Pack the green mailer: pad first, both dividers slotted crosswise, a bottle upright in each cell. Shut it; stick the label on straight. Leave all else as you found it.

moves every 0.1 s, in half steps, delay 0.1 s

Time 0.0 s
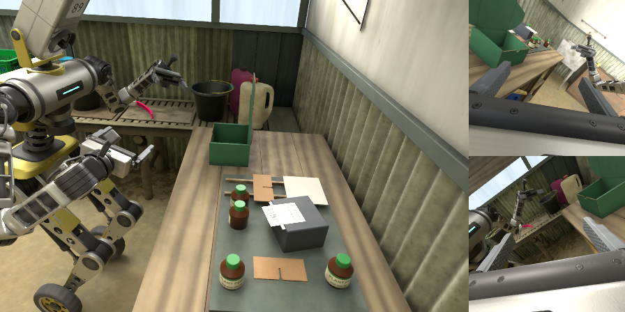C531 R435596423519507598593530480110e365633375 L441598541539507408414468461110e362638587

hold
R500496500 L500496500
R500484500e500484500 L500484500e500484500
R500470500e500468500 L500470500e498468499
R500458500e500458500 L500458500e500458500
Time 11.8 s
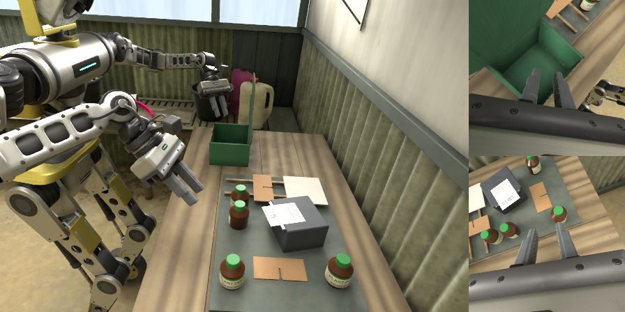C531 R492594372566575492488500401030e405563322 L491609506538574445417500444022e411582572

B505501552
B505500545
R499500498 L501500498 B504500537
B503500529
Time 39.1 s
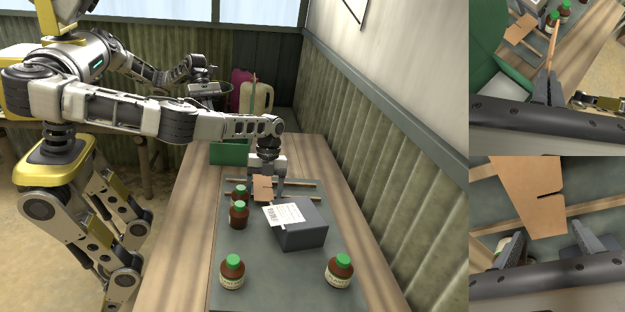C531 R528642420499597474600500497077e471569395 L486602469531569434410498457002e427600553

hold
hold
R500500500500500500479
hold
hold
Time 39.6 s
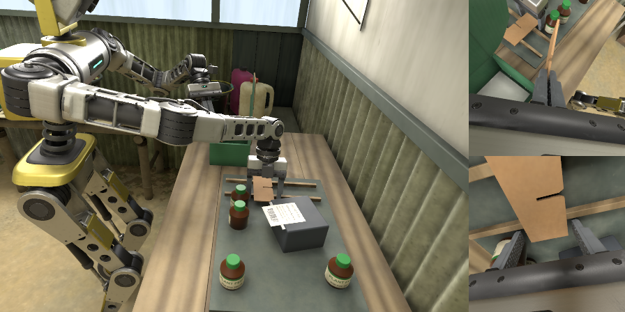C531 R528642420499597474600500497060e471569395 L486602469531569434410498457002e427600553

hold
hold
R500500500500500500496
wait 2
R500478500
R501454498502502501500
R495434490511508505500 L500500500
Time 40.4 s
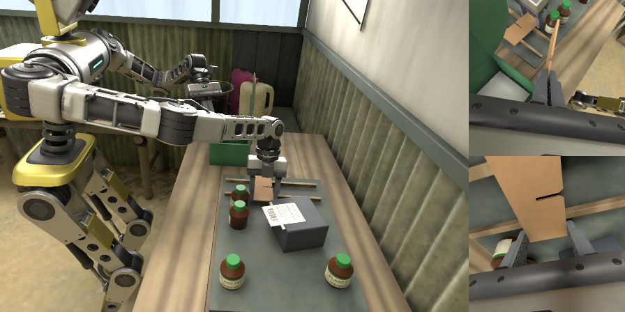C531 R528637420499597475600500496060e471567393 L486602469531569434410498457002e427600553

R486424483523516513500
R474412482534524520500
R459406490540528526500
R444404506541530531500
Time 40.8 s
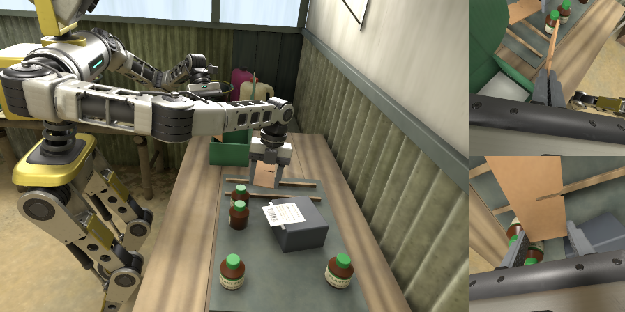C531 R524621417486599495598513484060e470560379 L486603469531569434410498457002e427600552

R431404522538532534500
R420408537537530538500
R414412550534530539500e482496453
R409420563533528543500e483502459
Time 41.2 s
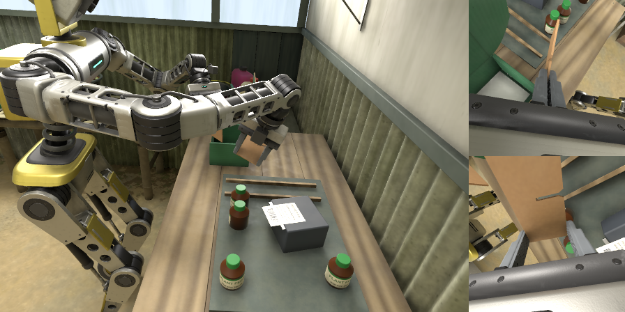C531 R508600423465589529585543470060e467557367 L486603469531569434410498457002e427600553

R408426573531528544500
R410442578528526548500
R413456583527524550500
R423474586526522553500
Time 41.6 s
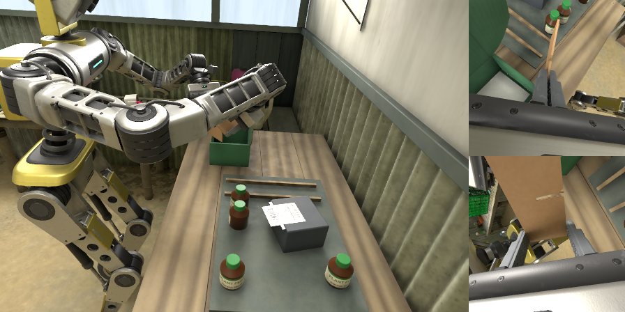C531 R488585439447565555559574468060e463562361 L486602469531569434410498457002e427600552

R435490585524518555500
R452510578519514549500
R466522565515512542500
R480522548511508532500
